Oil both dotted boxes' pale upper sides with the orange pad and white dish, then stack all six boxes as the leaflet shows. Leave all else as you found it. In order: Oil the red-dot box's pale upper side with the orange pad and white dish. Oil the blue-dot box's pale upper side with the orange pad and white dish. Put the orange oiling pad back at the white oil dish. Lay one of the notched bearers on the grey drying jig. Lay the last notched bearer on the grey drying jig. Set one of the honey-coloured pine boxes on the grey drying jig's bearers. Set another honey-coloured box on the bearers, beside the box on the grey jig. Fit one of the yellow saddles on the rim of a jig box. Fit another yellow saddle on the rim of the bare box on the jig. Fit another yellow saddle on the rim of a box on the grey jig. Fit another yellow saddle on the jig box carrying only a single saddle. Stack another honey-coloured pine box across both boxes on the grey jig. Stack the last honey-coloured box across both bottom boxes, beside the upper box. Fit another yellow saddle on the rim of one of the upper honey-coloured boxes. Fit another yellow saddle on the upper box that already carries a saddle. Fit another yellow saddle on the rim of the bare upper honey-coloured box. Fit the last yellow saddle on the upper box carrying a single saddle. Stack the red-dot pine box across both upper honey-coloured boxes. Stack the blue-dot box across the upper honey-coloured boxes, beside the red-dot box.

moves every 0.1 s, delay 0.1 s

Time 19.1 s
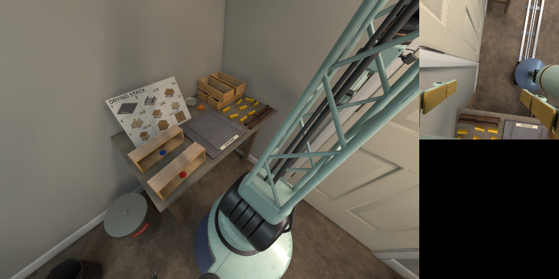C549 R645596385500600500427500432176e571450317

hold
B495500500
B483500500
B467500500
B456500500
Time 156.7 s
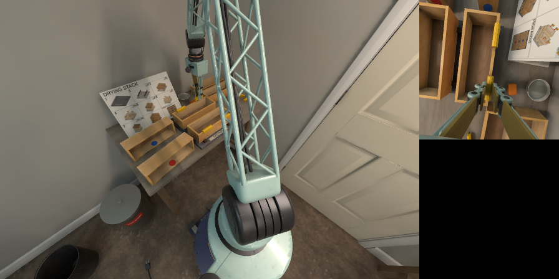C549 R480640473500600500432500574017e501481384

hold
hold
R500503500
R500506500
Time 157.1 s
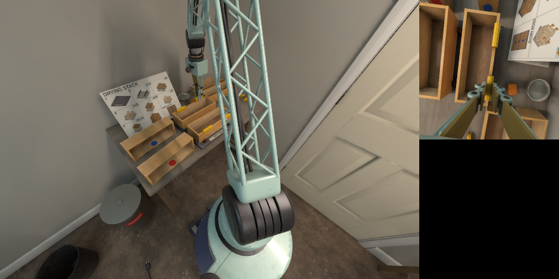C549 R480640473500600500432500574017e501481384

R500508500
R500507500
R500507500501500500500
R500506500
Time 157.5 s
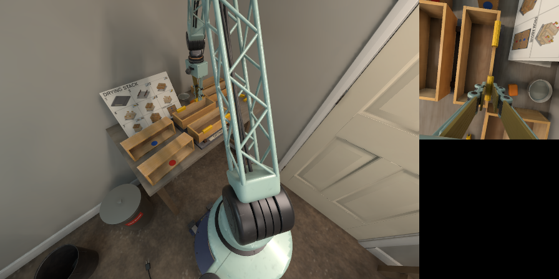C549 R480643473500600500432500574017e501482385

R500505500
R500503500
R500502500
hold
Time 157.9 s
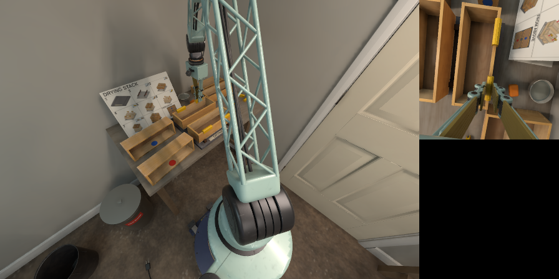C549 R480645473500600501432500574017e500483386

hold
R500501500500500500515
hold
hold
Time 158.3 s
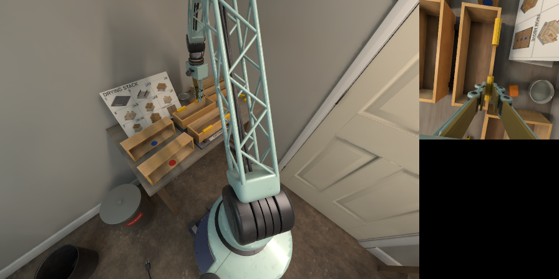C549 R480645473500600500432500574017e500483386

hold
hold
hold
hold
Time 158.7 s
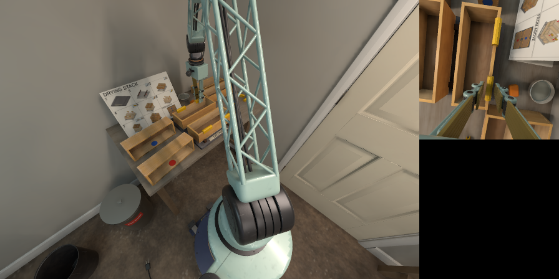C549 R480645473500600500432500574032e500483386

hold
R500492500
R500485501
R504480505
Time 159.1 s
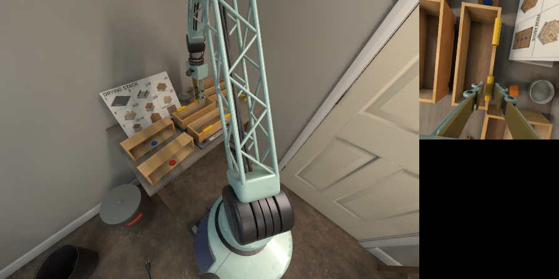C549 R480645473500600500432500574032e501483386

R509482513500500500540
R517486525499500500540
R524490536499501500540
R529496543500501500540
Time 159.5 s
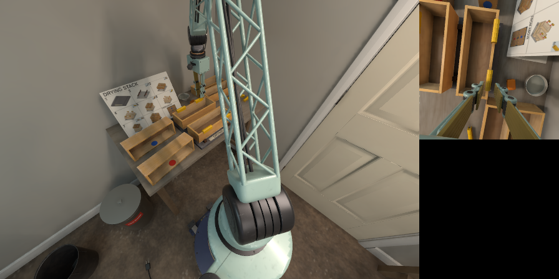C549 R483637478500600501432500574035e503482386

R531497544500501500540
R530499544501501500540
R531501546501501500540
R531502545502501499528
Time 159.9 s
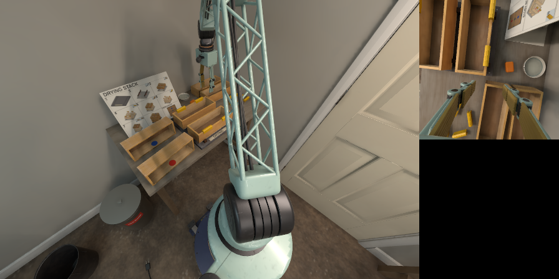C549 R496635496500600499433501575091e510491396

R531504545502501499500
R530507544
R529511543502501500500
R525516537
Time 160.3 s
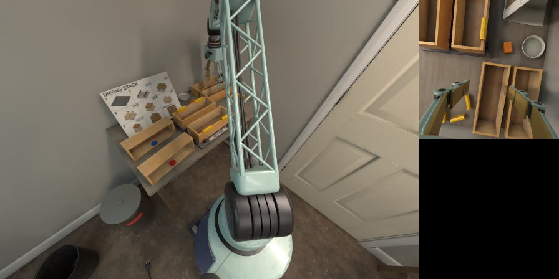C549 R508636514500600498434501575119e517504407

R520519530502501499500
R511519518
R505515509
hold
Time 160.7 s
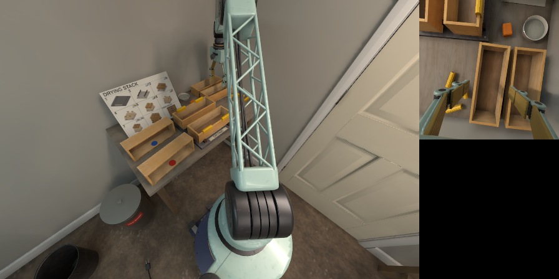C549 R517643526500600498435501576119e521518417

R500502501
hold
hold
hold
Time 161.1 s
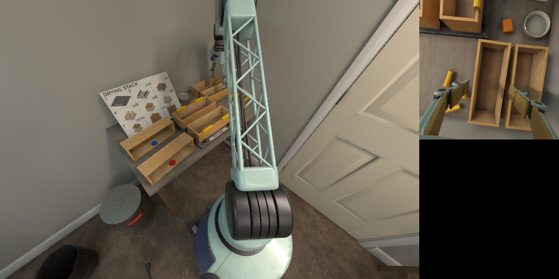C549 R517644527500600500435500576119e521517417

R500506500
R500513500
R500522500
R500524499
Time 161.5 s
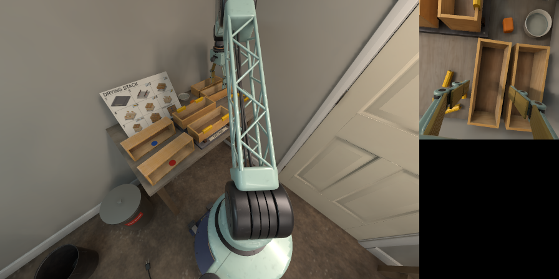C549 R517647527500600500435500576119e521518417

R500520500
R500513500
R500506500
hold
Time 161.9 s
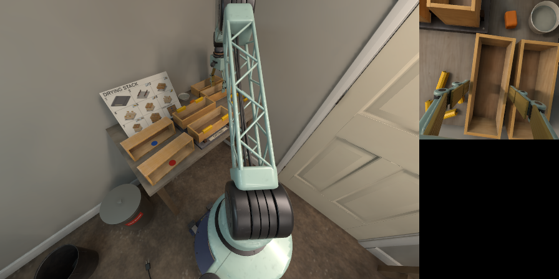C549 R517655527500600500435500576119e521522419

hold
R500501500500500500482
hold
hold
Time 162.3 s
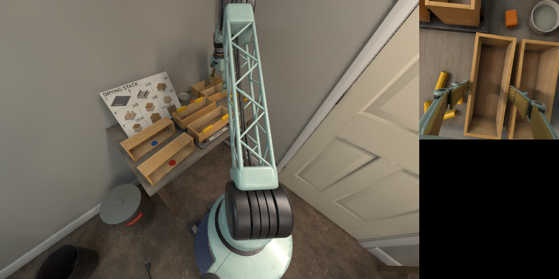C549 R517655527500600500435500576119e521522419

hold
hold
hold
hold
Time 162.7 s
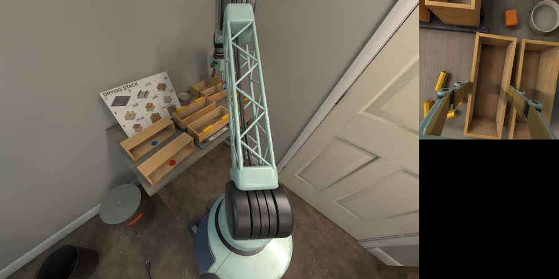C549 R517655527500600500435500576110e521522419

hold
R500492500500499500500
R500482500500497500500
R499464498500493500500
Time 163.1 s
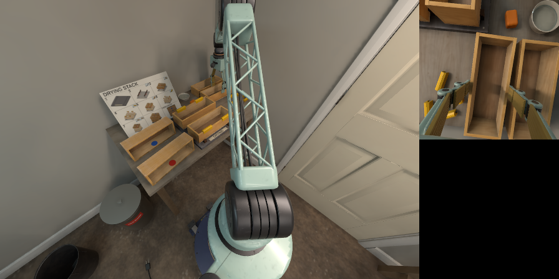C549 R517654527500600500434500575110e521520418

R498450496500490500500
R496442491499487500500
R495442487499485500500
R492446482499484500500
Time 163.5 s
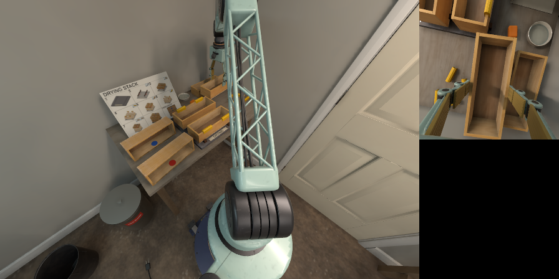C549 R516637525500600501425500566110e521512413

R490448476500484500500
R487453469499484500500
R485458463499483500500
R482464458498483500500
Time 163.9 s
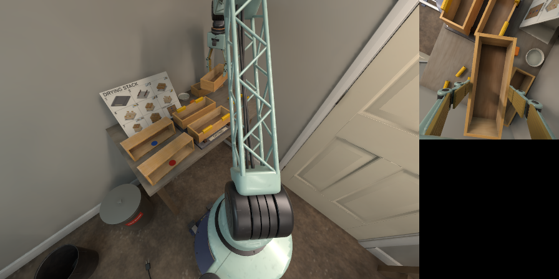C549 R512616515500600502411499546110e519496402

R481470453498482500500
R480477451498482500500
R478483448498482500500
R477488447498482500500
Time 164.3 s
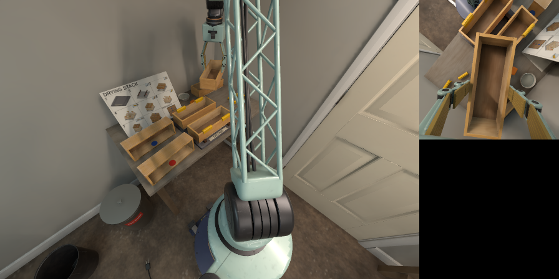C549 R504602494500600502402500519110e515475380

R478492446498481500500
R478496447497481500500
R478499447497482500500
R477501447498482500500
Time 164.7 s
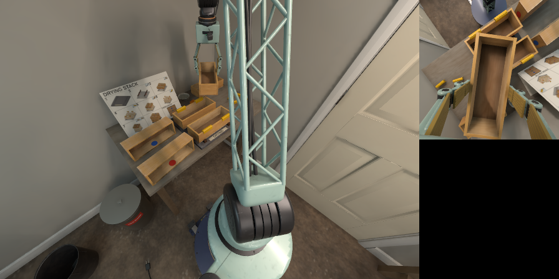C549 R494600472500600502400500491110e511464363

R478502446498482500500
R478504446498482500500
R478508447497483500500
R478512448497483500500
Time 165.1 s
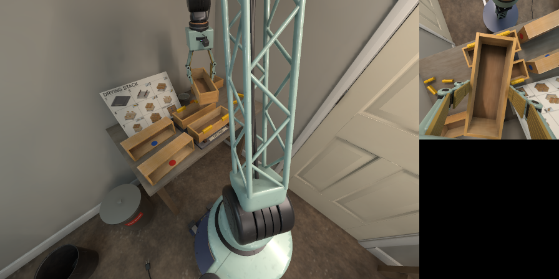C549 R485602450501600503406501465110e508456348

R479516449498484501500
R481523452498484501500
R482530456498485501500
R486536467498487500500
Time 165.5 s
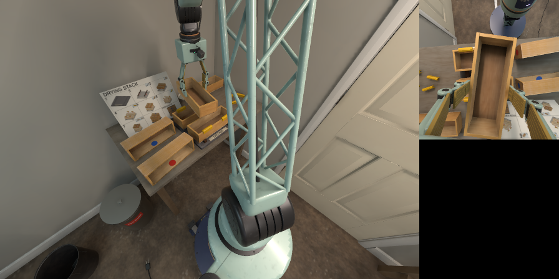C549 R476610430500600503417501444110e505452339

R491536478498489500500
R496530489498492501500
R498520496498496501500
R500508499
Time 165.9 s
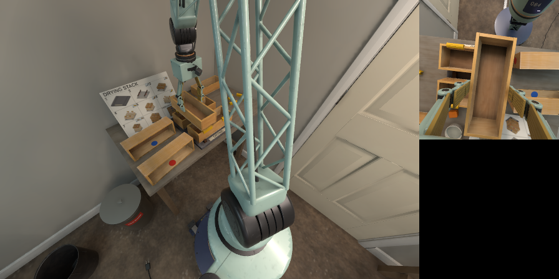C549 R473623421500600501426500432110e502455344

R500501500500500500500
hold
hold
hold
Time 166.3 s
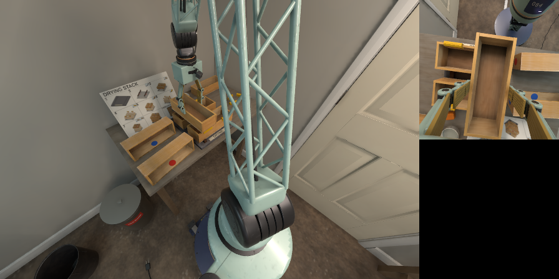C549 R473625421500600501427500432110e502455344

hold
hold
R500503500
R500506500
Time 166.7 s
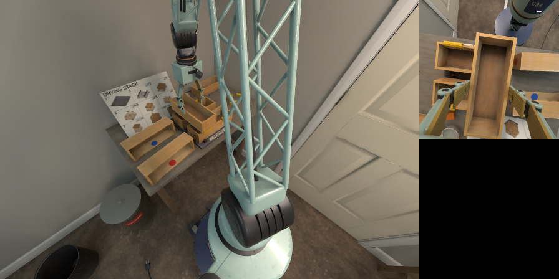C549 R473625421500600500427500432110e502455344

R500507500
R500504500
R500502500
R500501500
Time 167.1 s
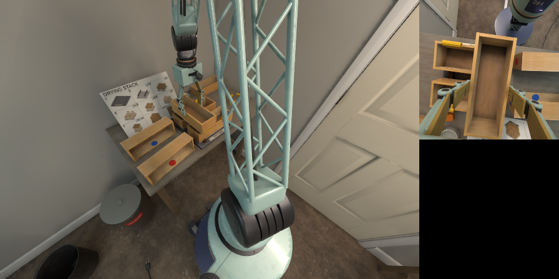C549 R473627422500600500426500432110e501456346

hold
hold
R500501500500500499515
hold
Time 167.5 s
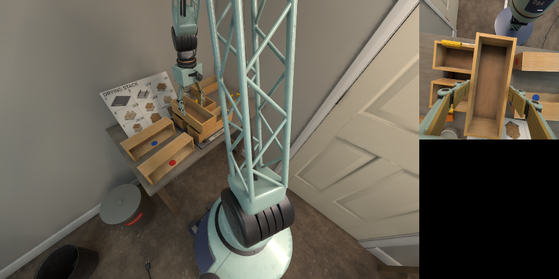C549 R473628422500600500426500432110e501456346

hold
hold
hold
hold
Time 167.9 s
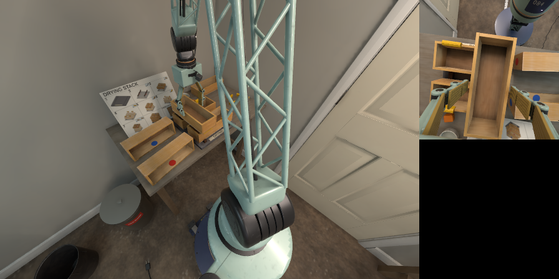C549 R473628422501600500426501432125e500456347

R500492501
R500484504500501500500
R503479517501505500500
R505481533501510500504
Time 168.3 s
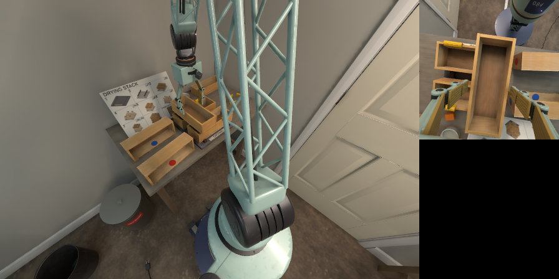C549 R473623423501600501426501433125e502455345

R508486548501513500500
R509491555502515500500
R509495558502517500500
R509496559503518500500
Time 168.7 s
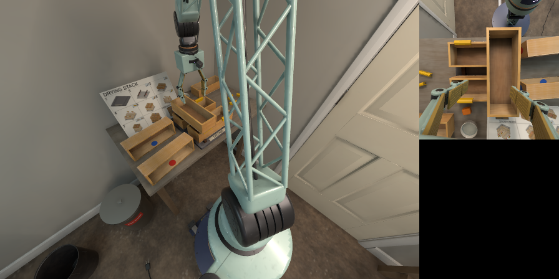C549 R476618443500600502414501449125e503460355

R509498559504518499500
R510499559505519499500
R510499559505520499500
R510500560505520500500
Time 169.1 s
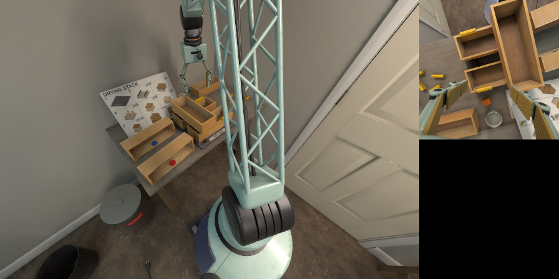C549 R480616464502600503405503470129e503466366

R509501559505520500500
R509501559505520499500
R509502559505520499500
R509503559505520500500
